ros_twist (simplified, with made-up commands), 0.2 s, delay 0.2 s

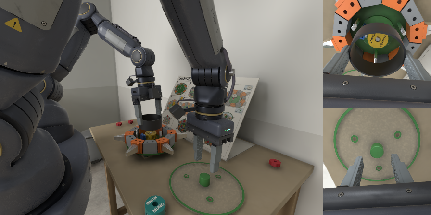R 440 -240 70, 0 0 -100, 2 100 0, 47. L 399 10 124, 3 -12 -99, 95 32 -1, 88. Base. Camera 175 -487 300, 47 85 -24, 87 -49 -2

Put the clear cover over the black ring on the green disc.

right_twist: {linear: {x: 0.000, y: 0.000, z: 0.000}, angular: {x: 0.00, y: 0.00, z: 0.00}}
right_gripper: {position: 0.047}
left_twist: {linear: {x: 0.001, y: -0.005, z: -0.023}, angular: {x: 0.00, y: 0.00, z: 0.00}}
left_gripper: {position: 0.078}
cmd_vel: {linear: {x: 0.000, y: 0.000}, angular: {z: 0.00}}
